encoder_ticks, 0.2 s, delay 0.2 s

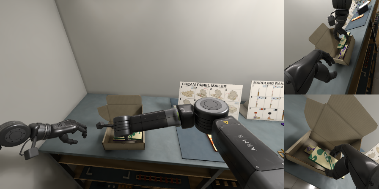R joints 84 4 -102 95 46 -85 102, 449 80 124, 0 -1 -100, 100 -7 0, 45, tips 15 17 124, 24 77 125, 7 77 125, -10 42 56, -22 41 51. L joints 20 89 -33 122 -80 32 157, 383 300 181, 15 -14 -98, -70 69 -21, 25, tips 15 -27 124, 24 -67 125, 6 -66 125, -10 -40 66, -22 -39 60. Torso joints 379. Base. Head 0 35. Camera 80 4 649, 82 0 -57, 0 -100 0
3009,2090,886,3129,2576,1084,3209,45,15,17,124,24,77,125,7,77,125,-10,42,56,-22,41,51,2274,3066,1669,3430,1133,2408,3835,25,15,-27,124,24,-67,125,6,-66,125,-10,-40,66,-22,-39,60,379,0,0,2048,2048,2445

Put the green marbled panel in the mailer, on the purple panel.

2991,2037,894,2962,2577,1193,3084,31,17,43,118,23,63,122,6,64,121,-11,42,56,-21,40,51,2275,3067,1670,3433,1132,2409,3838,25,15,-27,124,23,-67,125,6,-67,126,-10,-41,66,-21,-39,59,379,0,0,2048,2048,2445
